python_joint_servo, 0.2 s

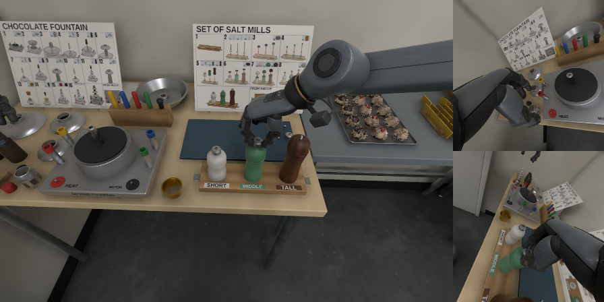R joints 119 76 -127 113 -37 30 133, 484 -75 1028, 0 1 -100, 37 93 1, 16, tips 17 30 124, 25 62 125, 6 63 125, -14 43 56. L joints 55 134 -57 117 -81 53 -142, 445 445 1105, 0 1 -100, -89 -46 0, 56, tips 17 -10 124, 27 -83 125, 6 -83 124, -13 -40 66. Torso joints 641. Base. Head 0 49. Camera 130 0 1394, 66 0 -75, 0 -100 0
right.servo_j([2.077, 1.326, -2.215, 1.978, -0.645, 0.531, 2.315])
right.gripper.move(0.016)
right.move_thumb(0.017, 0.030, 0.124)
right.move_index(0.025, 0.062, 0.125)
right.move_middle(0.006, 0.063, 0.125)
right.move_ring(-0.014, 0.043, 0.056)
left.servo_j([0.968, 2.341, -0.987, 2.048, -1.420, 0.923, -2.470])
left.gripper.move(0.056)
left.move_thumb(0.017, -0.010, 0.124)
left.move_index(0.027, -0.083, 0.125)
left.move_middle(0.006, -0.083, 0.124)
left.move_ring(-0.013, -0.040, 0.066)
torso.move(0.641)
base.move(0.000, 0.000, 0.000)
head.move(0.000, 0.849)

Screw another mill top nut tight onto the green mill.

right.servo_j([2.095, 1.326, -2.222, 1.981, -0.650, 0.534, 2.336])
right.gripper.move(0.001)
right.move_thumb(0.020, 0.047, 0.119)
right.move_index(0.024, 0.052, 0.122)
right.move_middle(0.006, 0.056, 0.122)
right.move_ring(-0.013, 0.043, 0.056)
left.servo_j([0.969, 2.346, -0.992, 2.050, -1.418, 0.919, -2.473])
left.move_index(0.027, -0.082, 0.125)
